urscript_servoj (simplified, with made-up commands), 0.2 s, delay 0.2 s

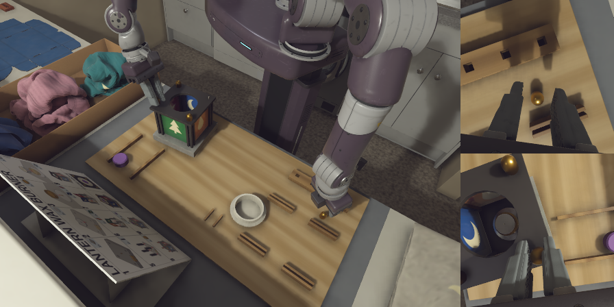R joints -17 36 26 98 46 28 44, 392 -9 177, -12 32 -94, 94 35 0, 17. L joints 61 45 44 88 -62 21 -9, 141 481 63, -34 5 -94, 17 99 -1, 34. Torso joints 818. Base. Camera 595 617 720, -39 -50 -78, -83 56 6
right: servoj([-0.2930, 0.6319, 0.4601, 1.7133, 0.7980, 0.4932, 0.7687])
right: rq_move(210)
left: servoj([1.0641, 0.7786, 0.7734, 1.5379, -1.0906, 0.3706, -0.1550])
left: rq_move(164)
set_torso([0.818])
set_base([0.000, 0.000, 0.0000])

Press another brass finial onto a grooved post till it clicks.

right: servoj([-0.2934, 0.6492, 0.4735, 1.6964, 0.8195, 0.4826, 0.7448])
right: rq_move(235)
set_base([0.000, 0.000, -0.0002])
